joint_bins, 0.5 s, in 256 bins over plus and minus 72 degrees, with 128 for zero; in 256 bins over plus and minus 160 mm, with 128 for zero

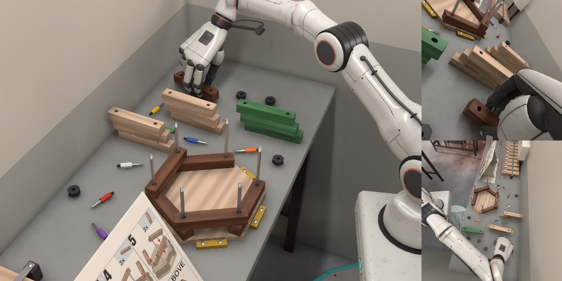R joints 47 57 43 6 102 -144, 646 -428 42, 12 -8 -99, 53 85 0, 23, tips 22 44 176, 33 89 178, 9 89 178, -14 57 87, -30 57 78. Torso joints 404. Base. Camera 424 879 969, 11 -75 -65, -99 -15 0

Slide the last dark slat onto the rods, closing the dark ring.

124 88 176 137 113 137 16 128 128 128 128 128 128 128 127 128 127 129 124 127 129 125 128 128 128 128
